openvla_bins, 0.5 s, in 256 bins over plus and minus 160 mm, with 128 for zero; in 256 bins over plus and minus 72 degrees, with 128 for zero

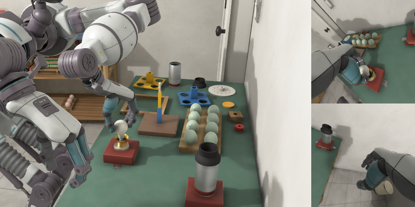R -186 133 685, -1 90 44, 86 23 -45, 56, tips 21 20 153, 30 96 155, 6 96 155. L -111 66 1070, -1 90 44, -79 27 -56, 37, tips 22 -28 153, 30 -86 154, 6 -84 153. Camera 660, 1 -89 -45

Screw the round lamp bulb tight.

128 128 128 128 128 128 119 128 128 128 128 128 128 128 128 128 129 128 128 128 196 162 46 128 127 128 128 129 128 128 129 128
